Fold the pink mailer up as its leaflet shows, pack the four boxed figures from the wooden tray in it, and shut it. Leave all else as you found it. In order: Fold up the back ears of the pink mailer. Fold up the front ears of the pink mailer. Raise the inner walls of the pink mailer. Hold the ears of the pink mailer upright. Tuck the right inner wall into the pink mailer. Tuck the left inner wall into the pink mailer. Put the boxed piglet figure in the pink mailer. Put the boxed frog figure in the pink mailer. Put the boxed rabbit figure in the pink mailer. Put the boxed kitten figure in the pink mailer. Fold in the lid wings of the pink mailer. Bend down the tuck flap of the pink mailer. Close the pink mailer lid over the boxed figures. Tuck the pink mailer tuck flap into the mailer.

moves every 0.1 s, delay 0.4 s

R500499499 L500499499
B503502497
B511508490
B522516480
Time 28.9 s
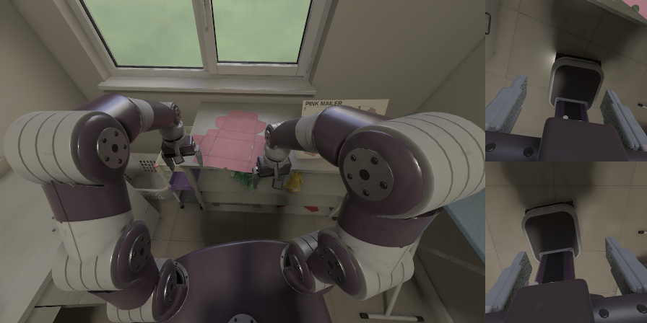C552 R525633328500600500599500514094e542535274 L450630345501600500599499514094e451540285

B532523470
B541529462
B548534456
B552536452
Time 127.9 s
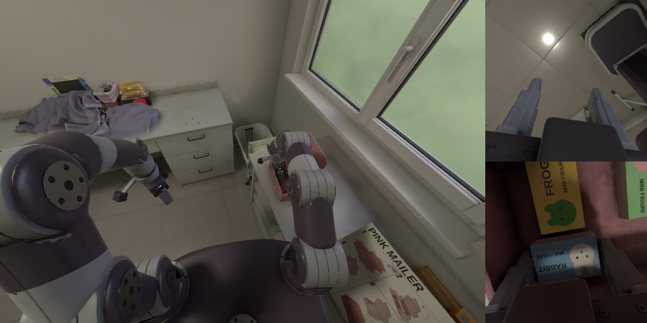C552 R555704390524597505517501402081e542596340 L432640319500600500575500434060e447539267

R514438461499498502503
R520442447499497502500
R525449440498497502500
R527457438498497502500
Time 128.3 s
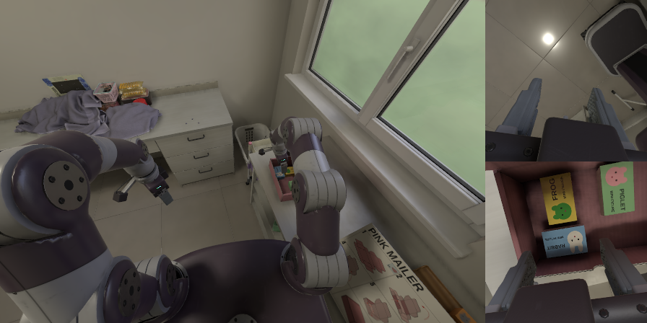C552 R555681385523597506519502402081e543575331 L432640319500600500575500434060e447539267

R531464438498496503500
R536470439497494504500
R543478441497493504503
R547487445497494504500
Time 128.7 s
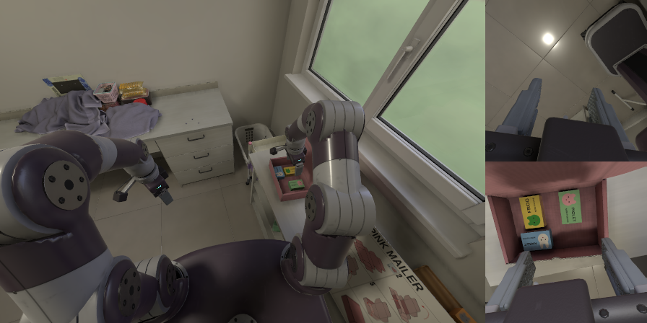C552 R565659363520598507524503403084e549552310 L432640319500600500575500434060e446539268

R554494451497495503500
R560499459
R565503464499499500505
R570505467499500499500
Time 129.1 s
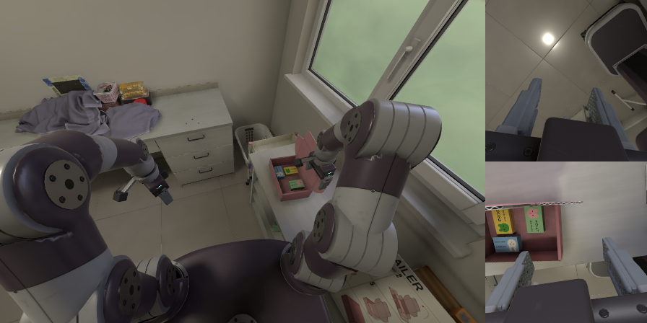C552 R582650340513599507533502405087e555542291 L432640319500600500575500434060e446539268

R571506467
R568508467
R565510463
R560513460
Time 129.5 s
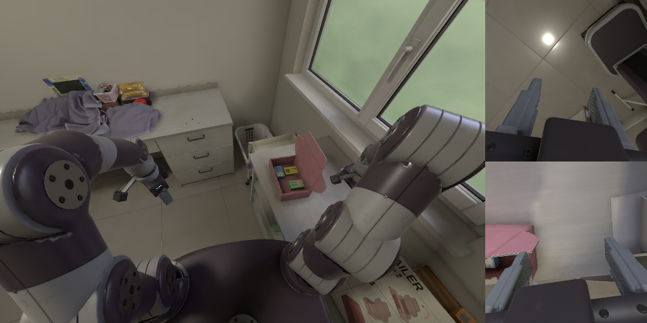C552 R608650324510599506535502406092e567543287 L432640319500600500575500434060e446539268

R557517457
R555521455
R554526453
R553530452
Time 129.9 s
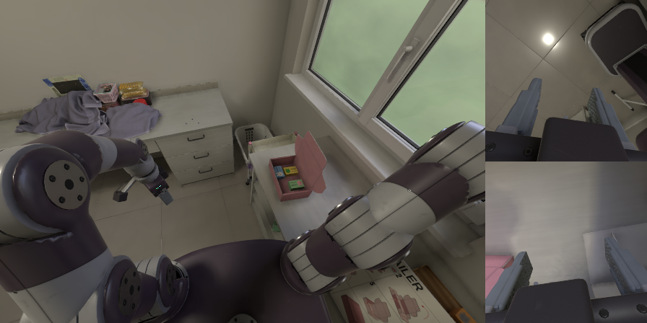C552 R635655310510599506535502406092e583550284 L432640319500600500575500434060e446539268

R551532451
R548533450
R546534449
R545534449500499497500
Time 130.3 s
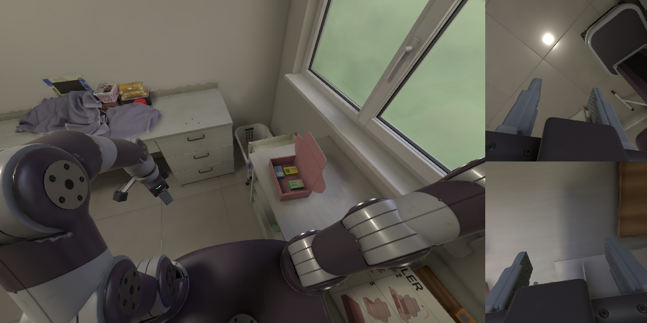C552 R654664293510599506535502406092e596558279 L432640319500600500575500434060e446539268

R543535449501498494500
R541536448503497491500
R535534452503497491500
R528529459502498491500
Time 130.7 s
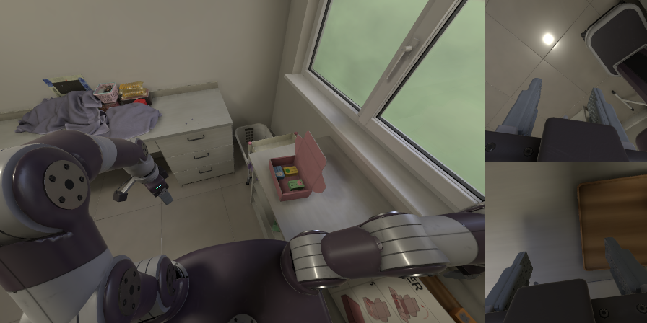C552 R676680271511599506535502407092e614580266 L432640319500600501575500434060e446539268

R518520472501499493500
R508508487
hold
R500499500
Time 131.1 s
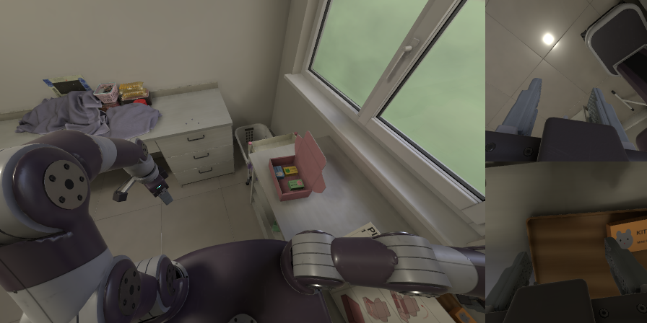C552 R691694251521597511539502408092e620600254 L431640319500600501575500434060e446539268

hold
hold
hold
hold
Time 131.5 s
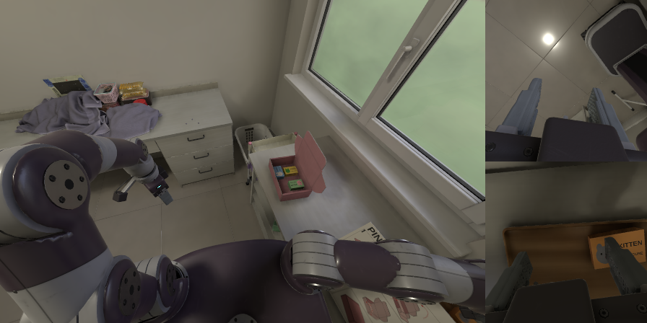C552 R693697248524597511540501408092e621604252 L432640319500600501575501434060e446539268

R499498501
hold
R499499501
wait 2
B499500500
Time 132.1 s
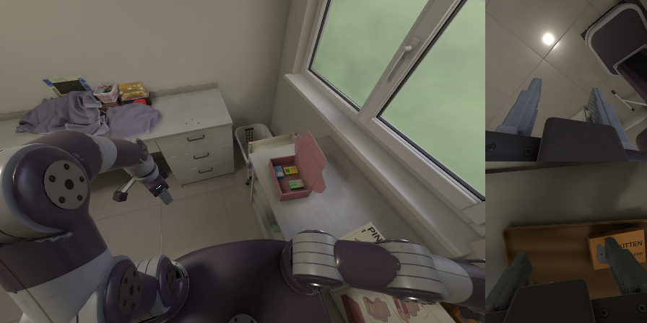C552 R693697248524596511540501408092e621604252 L432640319500600501575501434060e446539268

B490499500
B475497500
B462496500
B459496500
R499500496501499500500 B467497500
